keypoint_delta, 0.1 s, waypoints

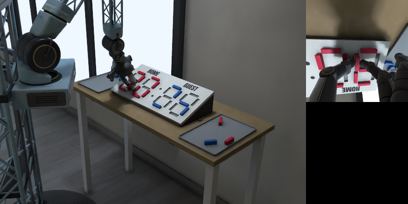R -115 746 1792, 24 89 38, -71 -11 70, 11, tips 0 -17 176, 30 111 168, 0 17 178, -30 111 168. Base. Camera 822, 0 43 90, 100 -1 0

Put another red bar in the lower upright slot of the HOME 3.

R503506500488499509503501494t500502499i500500500m500496499r500500500 B500500501
